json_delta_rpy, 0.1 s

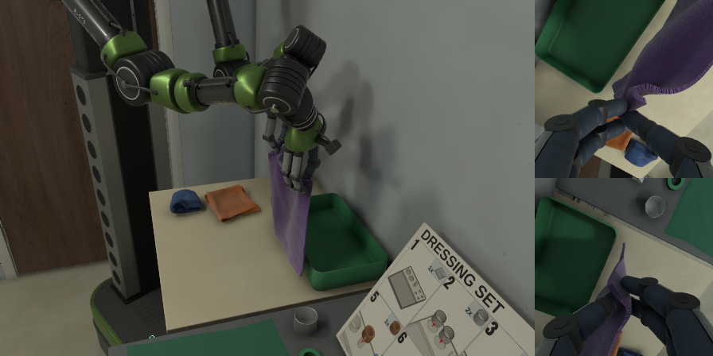R 688 7 1093, 0 0 -100, 8 -100 0, 0, tips 0 -5 146, 12 5 147, -12 5 147. L 532 93 1093, 0 0 -100, 8 -100 0, 0, tips 0 8 145, 12 -6 146, -12 -5 146. Base. Camera 1216 -578 1564, -63 59 -50, 67 74 2

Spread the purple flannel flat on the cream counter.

{}
